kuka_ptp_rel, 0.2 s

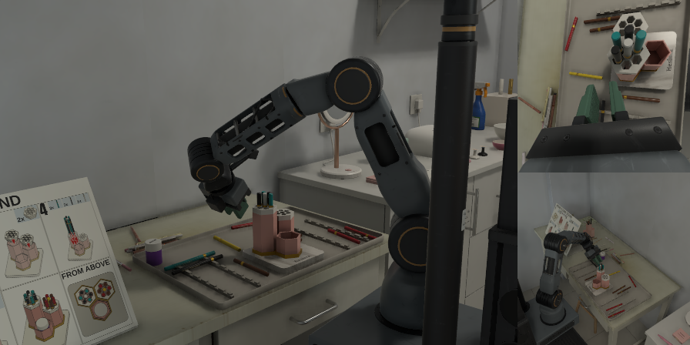R joints -26 17 106 -44 72 133, 479 67 139, 19 -64 -74, -98 -11 -15, 20. Torso joints 333. Base. Camera -386 956 537, 65 -72 -25, -75 -66 -2

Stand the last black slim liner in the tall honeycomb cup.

PTP_REL {A1 2.70, A2 1.15, A3 -2.09, A4 7.03, A5 -3.73, A6 -2.96}
